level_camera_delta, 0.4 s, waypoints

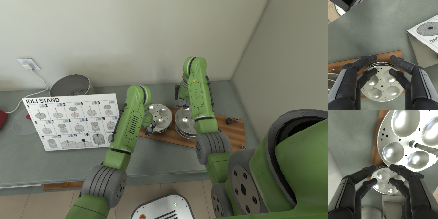R 86 647 498, -14 99 9, 7 10 -99, 27, tips 18 -22 147, 18 22 147, -18 22 147, -18 -22 147. L -100 696 363, -2 100 -3, -91 -1 42, 27, tips 18 22 146, 18 -22 146, -18 -21 146, -18 21 146. Base. Camera 811, 0 82 57, 100 0 0

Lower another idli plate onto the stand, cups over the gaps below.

R466517538501449490501t500499500i500500500m500500499r500501500 L500500500t500500500i500500499m500499500r500500500 B500500500
